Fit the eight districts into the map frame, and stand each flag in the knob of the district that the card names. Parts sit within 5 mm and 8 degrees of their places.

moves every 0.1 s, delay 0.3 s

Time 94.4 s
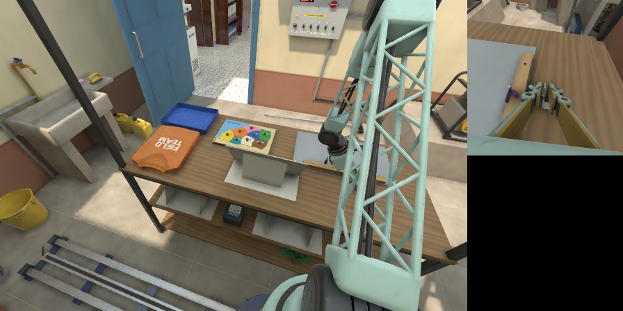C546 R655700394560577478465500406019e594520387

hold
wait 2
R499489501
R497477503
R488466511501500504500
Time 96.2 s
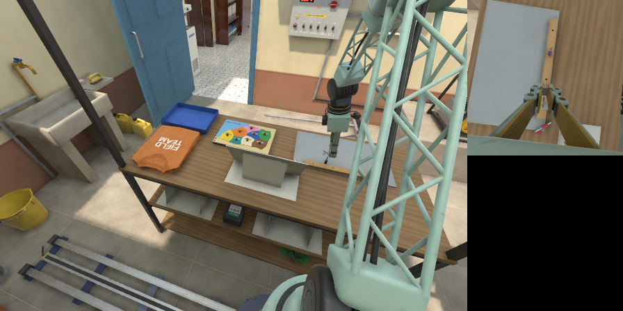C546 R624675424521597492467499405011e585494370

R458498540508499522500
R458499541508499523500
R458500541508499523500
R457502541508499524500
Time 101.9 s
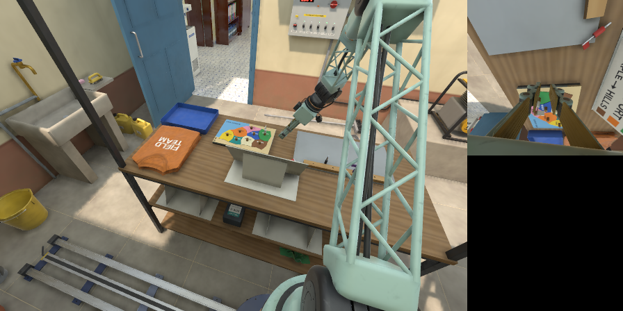C546 R574683471466591523443499418026e583511384

R504501488488510487500
R505501487487510487500
R506501487487511486500
R506501487486511486500
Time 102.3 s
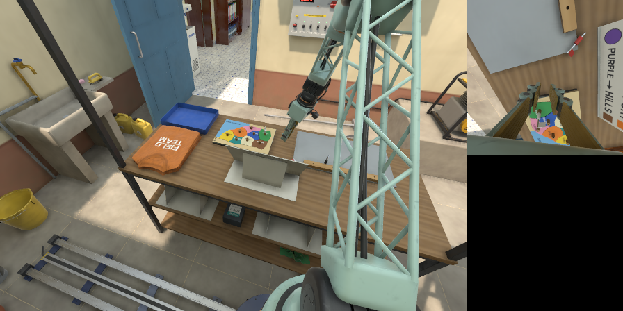C546 R577683466485598513432499427026e574507384

R507502483482514485500
R509503478476517483500
R510504476473519483500
R509505476472520484500
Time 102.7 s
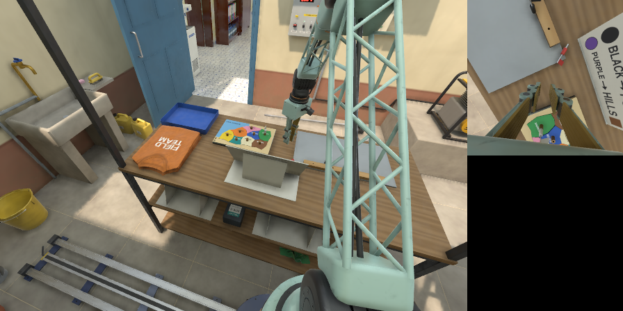C546 R579683460502600496421499439026e566509387

R510507471473518487500
R511511466475515490500
R511513467482510493500
R507514477490505496500
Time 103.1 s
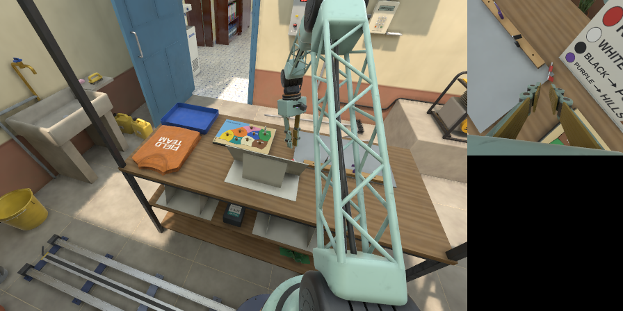C546 R583684450515591461408499462026e561526398

R503510487
hold
R500501499
hold
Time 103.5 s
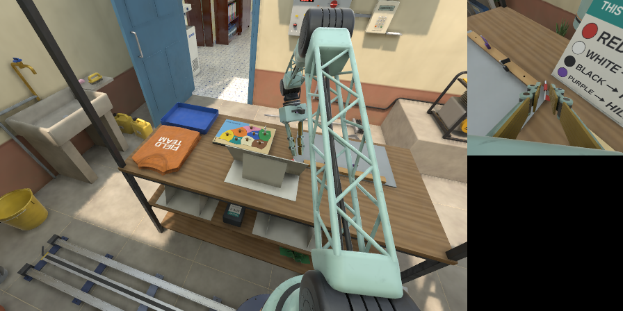C546 R586687439515578439403500477026e563542404

hold
hold
hold
hold
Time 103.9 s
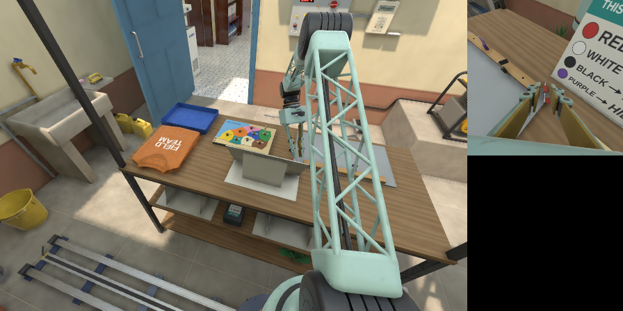C546 R587689437515577437403500477026e563543405

R500507495500497500493
R500514490500495500500
R500517489500496500500
R501515492
R502512495
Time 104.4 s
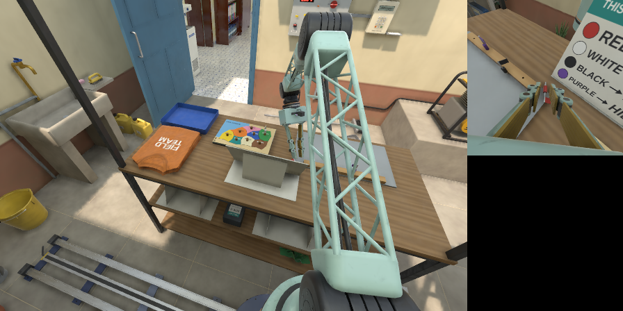C546 R587690436516577438403500476026e563543405

R502508497
R501504498
hold
hold
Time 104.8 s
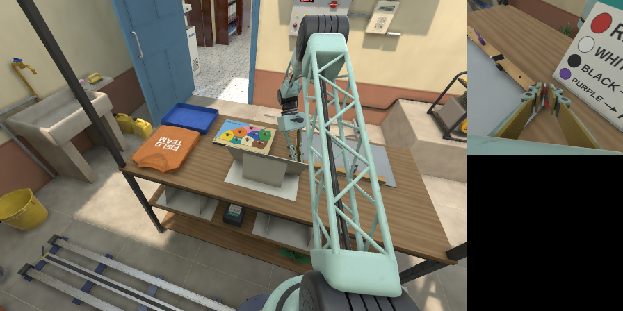C546 R587697433518576438404500472019e562545406

hold
R500500500500500500481
hold
hold
hold
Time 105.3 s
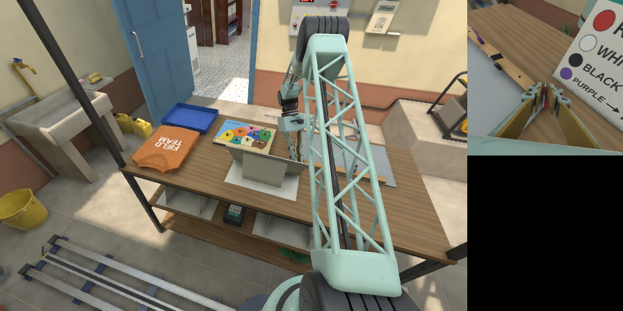C546 R587698432518576438404500472019e563545406

hold
hold
hold
hold
